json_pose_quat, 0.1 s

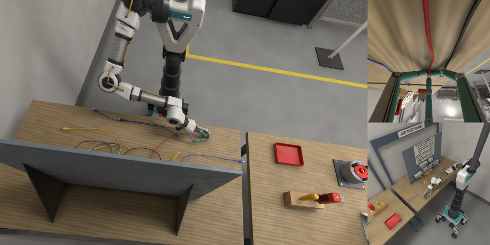R 407 263 815, 3 73 -68, -88 34 33, 13, tips 0 -11 200, 9 8 198, -14 8 200. Base. Camera 911 23 1964, -45 7 -89, -10 99 13
{"arm": {"position": [0.407, 0.263, 0.815], "rotation": [0.216, -0.464, 0.790, 0.338], "gripper": 0.013, "thumb": [0.000, -0.011, 0.200], "index": [0.009, 0.008, 0.198], "middle": [-0.014, 0.008, 0.200]}, "base": [0.000, 0.000, 0.000]}

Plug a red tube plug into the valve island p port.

{"arm": {"position": [0.412, 0.258, 0.834], "rotation": [0.220, -0.457, 0.794, 0.335], "gripper": 0.000, "thumb": [0.000, -0.004, 0.198], "index": [0.002, -0.004, 0.194]}}
